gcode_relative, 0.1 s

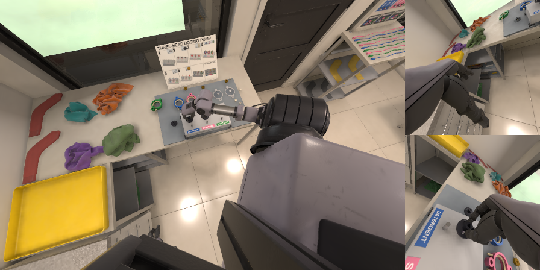R 390 -389 915, 0 0 -100, 93 37 0, 3, tips 14 33 124, 21 58 126, 5 45 63, -12 42 56, -28 40 51. L 249 240 1022, 0 0 -100, -94 34 0, 96, tips 15 12 123, 26 -105 124, 5 -106 125, -16 -106 122, -40 -102 103. Base. Camera 177 -49 1732, 10 -30 -95, -94 -33 0

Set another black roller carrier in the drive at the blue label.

T1 G91 G1 X-0.3 Y-0.7 Z0.1 A0.0 B0.0 C0.0 S0.0
